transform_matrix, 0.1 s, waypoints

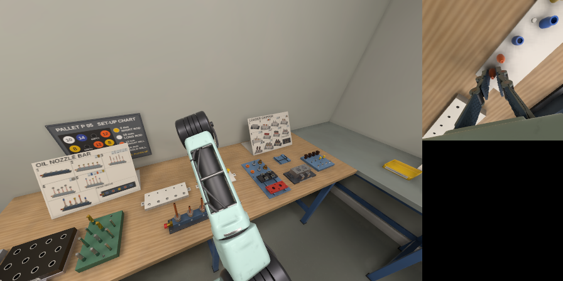R 595 -81 37, 0 0 -100, -57 -82 0, 17. Base. Camera 2 102 739, 77 -31 -55, -37 -93 0
matrix: 0.821 -0.571 0.005 0.595 -0.571 -0.821 0.002 -0.081 0.003 -0.005 -1.000 0.037; gripper: 0.017
base: 0.000 0.000 0.000

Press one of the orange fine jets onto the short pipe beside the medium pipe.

matrix: 0.820 -0.573 0.005 0.595 -0.573 -0.820 0.002 -0.081 0.003 -0.005 -1.000 0.038; gripper: 0.000
